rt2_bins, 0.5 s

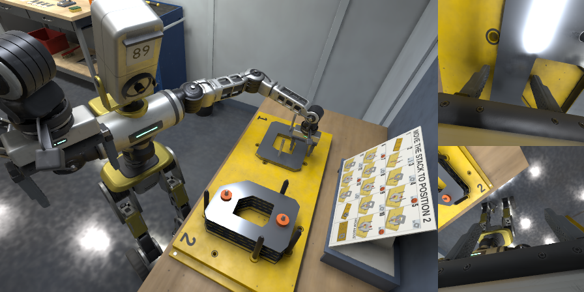R 332 -229 465, 0 0 -100, 0 -100 0, 110. L 372 594 19, 0 0 -100, -93 -36 0, 71. Base. Camera 675 -241 814, -50 50 -70, 68 73 4

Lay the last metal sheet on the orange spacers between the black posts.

0 128 128 128 128 128 128 0 128 128 139 128 128 128 162 128 128 128
